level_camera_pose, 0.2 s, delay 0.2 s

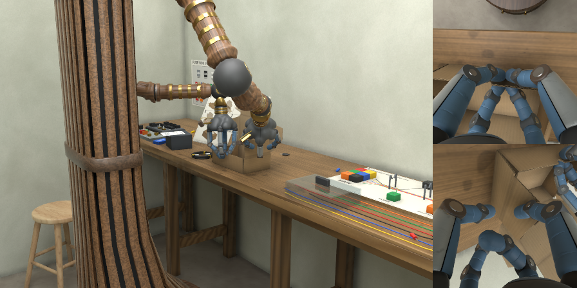R 176 472 1927, 7 71 70, 9 -70 71, 0, tips 0 -35 179, 33 1 178, 0 -26 121, -35 0 179. L 26 538 2046, 5 98 -18, -98 8 16, 3, tips 0 15 177, 14 2 176, 1 -8 177, -9 1 178. Base. Camera 594, 0 23 97, 100 1 0
R544618732507571570509430571000t500500500i500500500m500500500r500500500 L506635762505598482402508516003t500500500i500500500m500500500r500500500 B500500500

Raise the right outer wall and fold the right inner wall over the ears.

R541622741485579560515442580000t500500501i501500500m500500493 L506636762504598482402507517000t496483489i488488493m496536469r536510470
